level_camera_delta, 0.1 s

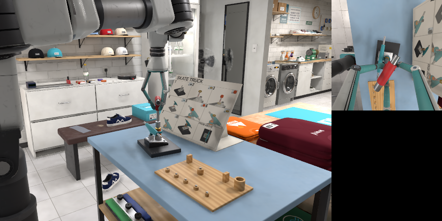R -33 257 1033, 0 100 0, 100 0 6, 16, tips 0 -14 199, 12 7 199, -13 7 199. Base. Camera 437, 0 25 97, 100 0 0

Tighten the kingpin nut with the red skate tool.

R500502500500518499485t500507498i494496498m506496498
